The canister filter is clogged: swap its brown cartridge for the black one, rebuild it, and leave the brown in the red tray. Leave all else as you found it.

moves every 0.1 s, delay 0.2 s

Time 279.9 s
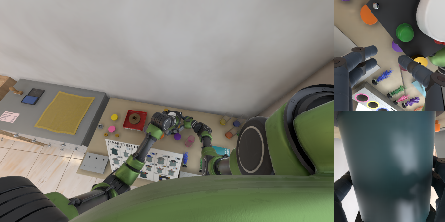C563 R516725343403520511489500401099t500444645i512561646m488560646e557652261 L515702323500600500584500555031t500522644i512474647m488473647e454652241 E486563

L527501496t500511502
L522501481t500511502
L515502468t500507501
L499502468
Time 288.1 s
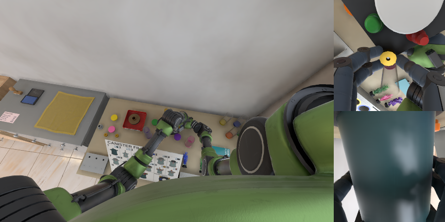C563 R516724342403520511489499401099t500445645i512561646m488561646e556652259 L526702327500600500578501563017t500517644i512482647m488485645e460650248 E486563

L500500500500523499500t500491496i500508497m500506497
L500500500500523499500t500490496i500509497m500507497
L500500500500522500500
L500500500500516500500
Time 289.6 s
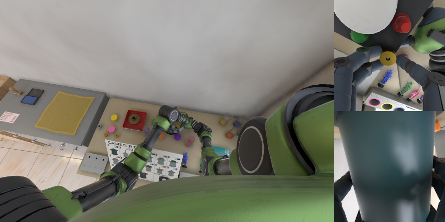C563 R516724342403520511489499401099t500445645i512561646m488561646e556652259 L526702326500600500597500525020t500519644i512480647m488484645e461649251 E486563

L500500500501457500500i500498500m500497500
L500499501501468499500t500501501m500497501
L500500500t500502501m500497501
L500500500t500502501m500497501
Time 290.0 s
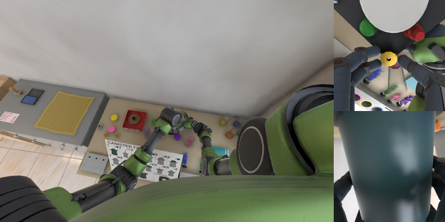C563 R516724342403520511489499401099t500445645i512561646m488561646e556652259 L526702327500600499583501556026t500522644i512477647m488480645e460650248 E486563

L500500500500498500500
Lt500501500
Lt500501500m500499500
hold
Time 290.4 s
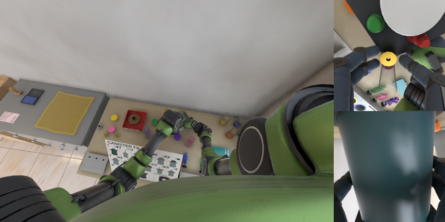C563 R516724342403520511489499401099t500445645i512561646m488561646e556652259 L526702327500600500573500569030t500524645i512477647m488477646e460650247 E486563

Lm500499500
L500500499
L499500498
L499499497
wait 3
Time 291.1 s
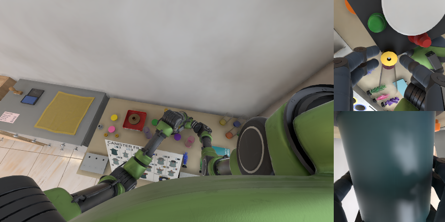C563 R516724342403520511489499401099t500445645i512561646m488561646e556652259 L526702326500600500573500569031t500525645i512477647m488476646e459650247 E486563

hold
Lt500493500i500508500m500507500
L499500500t500499500i500501500m500501500
Lt500495499i500504499m500504499
Lt500495500i500505500m500505500
Lt500496500i500505500m500504500
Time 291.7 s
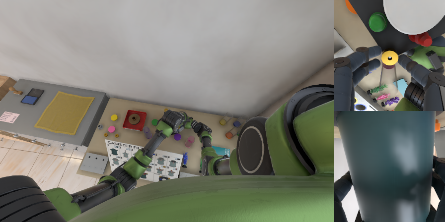C563 R516724342403520511489499401099t500445645i512561646m488561646e556652259 L526702326500600500573500569025t500521645i512480647m488479646e459650247 E486563

Lt500501500i500504500m500504500
Li500499500m500504500
Lt500494498i500503499m500502499
Lt500488497i500507498m500505499
Lt500487496i500509497m500506498
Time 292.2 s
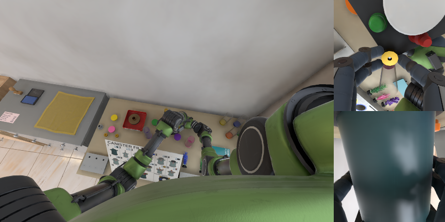C563 R516724342403520511489499401099t500445645i512561646m488561646e556652259 L525702326500600500573500569019t500520645i512483647m488485646e459650247 E486563

L500500500500503500500t500490496m500505498
L500500500500510500500t500489496i500509497m500505498
L500499500500517500500t500488496i500510497m500506498
L500499500500521500500t500492498i500508498m500503499
L499499500500523500500
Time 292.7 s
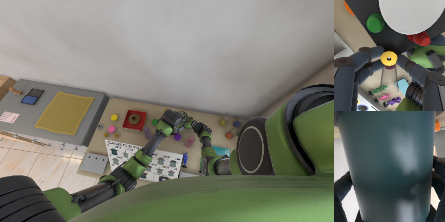C563 R516724342403520511489499401099t500445645i512561646m488561646e556652259 L526702326500600500578500562016t500518645i512483647m488486646e459650247 E486563

L500499499500524500500i500508497
L499500499500524500500t500492497
L500500500500524500500
L500500500500520499500t500491497i500509497m500504498
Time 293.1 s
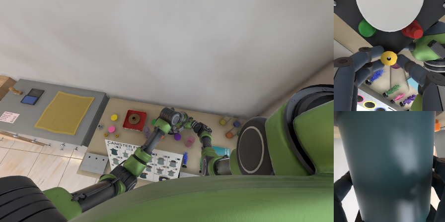C563 R516724342403520511489499401099t500445645i512561646m488561646e556652259 L526702326500600500591501541017t500518645i512483647m488486646e460650249 E486563

L500499500500514499500t500490497i500510497m500505498
Lt500489496i500511496m500506497
Li500512496m500507498
Lt500489496
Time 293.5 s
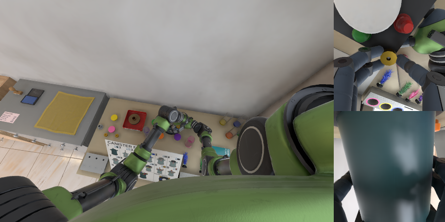C563 R516724342403520511489499401099t500445645i512561646m488561646e556652259 L526702326500600500597500525016t500518645i512483647m488486646e460650251 E486563

hold
Lt500491497i500510497m500505498
R500503500 Lt500497499i500504499m500502499
R500504500 Lt500501500i500499500m500499500
R501506500 L500498500t500502500i500498500m500498500
R501507500 L500497500t500503500i500497500m500497500
R501509500 L499491500t500504500i500496500m500496500
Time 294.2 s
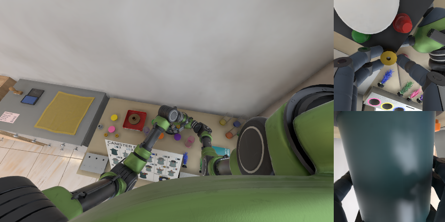C563 R516724342403520511489499401099t500445645i512561646m488561646e556652260 L526702327500600500597500523020t500519645i512481647m488484646e461649251 E486563

R501510500 L499485500t500506500i500494500m500492500
L498480500
L496478500
L486484500500499501500
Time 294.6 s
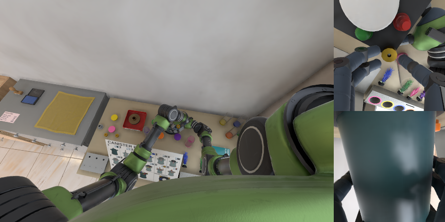C563 R516725343402519511489499401099t500445645i512561646m488561646e557652262 L526698327500600500597500523031t500525645i512476647m488478646e461649252 E486563

L473490500500497500500i500500499
L456496500500496500500
L443499499500495499500
L433500499500494500500
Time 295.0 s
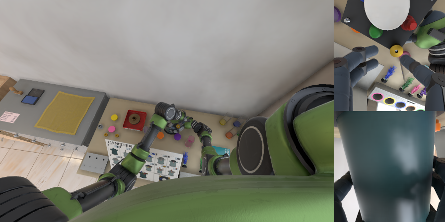C563 R516725343402519511489499401099t500445645i512561646m488561646e557652262 L521694327500600500597500525034t500526645i512475647m488476646e459650251 E486563

L429500499500493500500
L427500499500493500500
L427500498500493500500
L427501498501494500500
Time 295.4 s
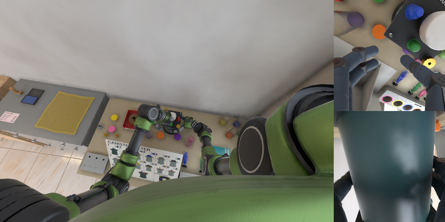C563 R516725343402519511489499401099t500445645i512561646m488561646e557652262 L500693327501600501595499531034t500526645i512475646m488475646e453651243 E486563

L427501498501494500500
L427501499501493500500
L427501499500493500500
L428506498500493500500
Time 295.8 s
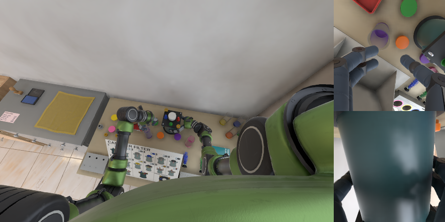C563 R516725343402519511489499401099t500445645i512561646m488561646e557652262 L477694326502600502593497538034t500526645i512475646m488475646e449652235 E486563

L428512499500494500500
L432523499500494500500
L436533499500494500500
L441542499500494500500
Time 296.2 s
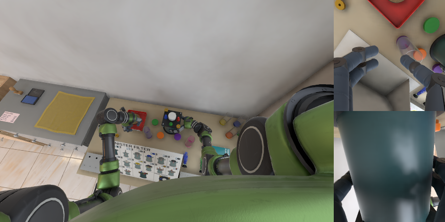C563 R516725343402519511489499401099t500445645i512561646m488561646e557652262 L451697326503600503589496545034t500526645i512475646m488475646e449652233 E486563

L443548499500495501500
L445551499500495501500
L446551499500495501500
L450547499500495500500
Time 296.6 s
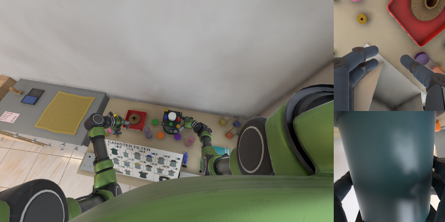C563 R516725343402519511489499401099t500445645i512561646m488561646e557652262 L435708325504600503587495550034t500526645i512475646m488475646e449652235 E486563

L457542500500496500500
L470532500
L483523500
L492513501500499501500
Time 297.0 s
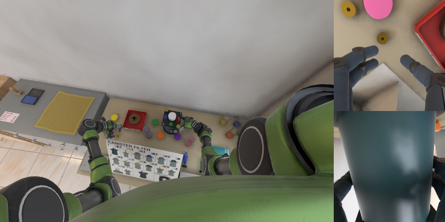C563 R516725343402519511489499401099t500445645i512561646m488561646e557652262 L418724325504600503584495554034t500526645i512475646m488475646e444652242 E486563

hold
hold
hold
hold
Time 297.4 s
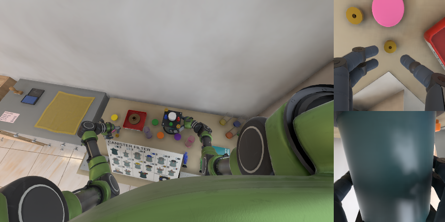C563 R516725343402519511489499401099t500445645i512561646m488561646e557652262 L416728325504600503583495555034t500526645i512475646m488475646e443651243 E486563

hold
hold
L502500502
L503500503
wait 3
L501502502
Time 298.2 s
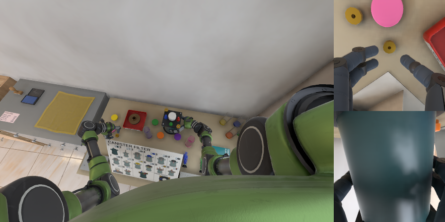C563 R516725343402519511489499401099t500445645i512561646m488561646e557652262 L416728325504600503583495555034t500526645i512475646m488475646e443651243 E486563

L501507502
L502513503
L502522502
L502527502
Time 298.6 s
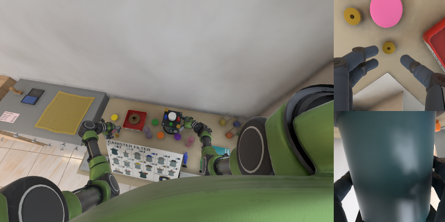C563 R516725343402519511489499401099t500445645i512561646m488561646e557652262 L416729325504600503583495555034t500526645i512475646m488475646e443651244 E486563

L501526501
L501521501
hold
hold
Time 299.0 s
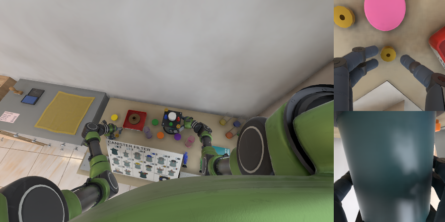C563 R516725343402519511489499401099t500445645i512561646m488561646e557652262 L417737326504600503583495555034t500526645i512475646m488475646e442651246 E486563

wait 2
Lt500496500i500503500m500503500
Lt500489500i500511500m500511500
Lt500489500
Lt500498500i500502500m500502500
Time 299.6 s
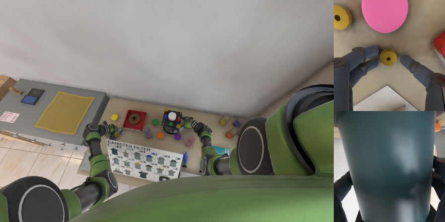C563 R516725343402519511489499401099t500445645i512561646m488561646e557652262 L417738326504600503583495555033t500525645i512475646m488476646e441651246 E486563

Lt500493497i500506498m500504498
Lt500485493i500511495m500509496
Lt500487494i500510496
L500495501t500487495i500512496m500510497
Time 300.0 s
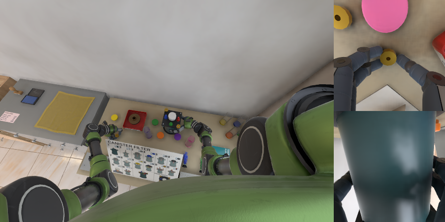C563 R516725343402519511489499401099t500445645i512561646m488561646e557652262 L417738326504600503583495555020t500519645i512481647m488483646e441651246 E486563

L501487501t500489496i500513496
L503472502500501500500
L508458503500502500500
L518447505500506500500
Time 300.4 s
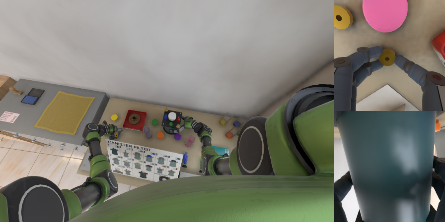C563 R516725343402519511489499401099t500445645i512561646m488561646e557652262 L417737326504600503583495555016t500516644i512481646m488484646e442651246 E486563

L528441507500509500500
L538441510500512500500t500486495i500514495m500510496
L545443511500514500500t500484494i500516494m500512496
L550446512500516500500t500482492i500517493m500514494
